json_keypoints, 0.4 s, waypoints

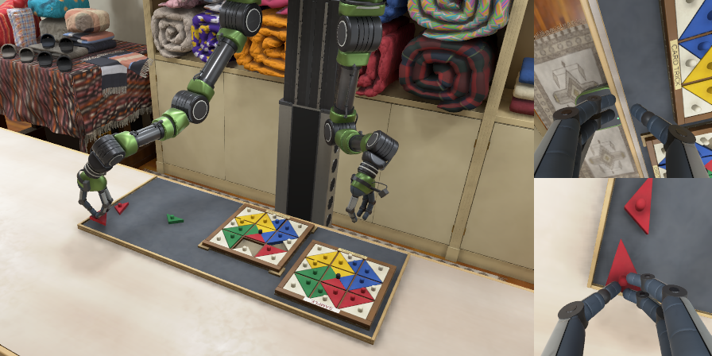R 709 -393 962, 0 1 -100, -38 93 1, 4, tips 0 -11 145, 12 13 146, -12 6 145. L 351 371 997, 0 0 -100, 93 -36 0, 20, tips 0 19 145, 12 -18 146, -12 -18 146. Base. Camera 1616 678 1809, -79 -40 -48, -46 89 3
{"right": {"points": [709.0, -393.8, 1081.9, 713.4, -403.7, 961.8, 704.5, -381.7, 962.0], "thumb": [0.0, -11.2, 144.8], "index": [11.5, 13.1, 146.3], "middle": [-11.5, 6.2, 145.5]}, "left": {"points": [351.0, 370.0, 1116.8, 370.0, 363.3, 996.8, 332.3, 377.7, 996.8], "thumb": [0.0, 19.4, 145.3], "index": [11.5, -18.2, 146.3], "middle": [-11.5, -17.9, 146.4]}, "base": [0.0, 0.0, 0.000]}

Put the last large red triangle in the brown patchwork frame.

{"right": {"points": [700.0, -294.1, 1106.0, 701.0, -296.7, 985.6, 706.5, -277.6, 986.9], "thumb": [0.0, -8.7, 144.0], "index": [11.5, 9.8, 145.3], "middle": [-11.5, 4.8, 145.4]}, "left": {"points": [350.9, 370.4, 1116.6, 369.9, 363.7, 996.6, 332.3, 378.0, 996.6], "thumb": [0.0, 19.3, 145.3], "index": [11.5, -18.3, 146.2], "middle": [-11.5, -17.2, 146.3]}, "base": [0.2, 0.0, 0.000]}
